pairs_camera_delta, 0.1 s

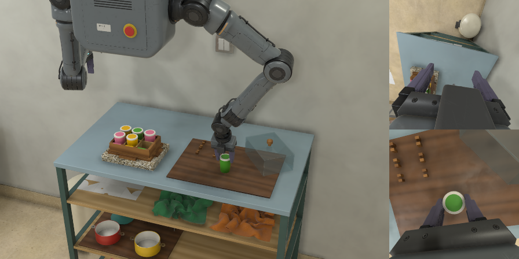R 128 117 2234, 11 68 73, 94 16 -29, 48. L -501 -250 2470, 1 87 50, 29 -48 83, 94. Base. Camera 1288, 0 -87 -50

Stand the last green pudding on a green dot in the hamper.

R: position x=-2 y=-10 z=-5 rotation rx=+0.0 ry=-0.4 rz=-0.2 grip=-2 | L: position x=+0 y=+0 z=+0 | base forward=+0 left=+0 turn_left=+0.0
